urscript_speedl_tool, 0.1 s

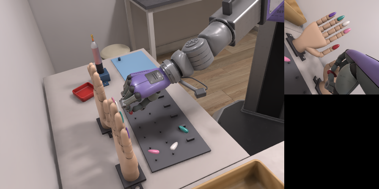R -81 433 491, -60 80 2, -66 -49 -56, 0, tips 18 36 104, 19 58 104, 7 34 79, -8 29 71, -17 31 63. Base. Camera 1312, -7 61 79, 99 11 0

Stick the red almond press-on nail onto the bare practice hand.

speedl(in_tool([-0.015, 0.032, -0.006, -0.30, -0.22, -0.62]), a=5)
rq_move(255)
set_thumb([0.000, 0.000, 0.000])
set_index([0.000, 0.000, 0.000])
set_middle([0.000, 0.000, 0.000])
set_ring([0.000, 0.000, 0.000])
set_little([0.000, 0.000, 0.000])
set_base([0.000, 0.000, 0.00])
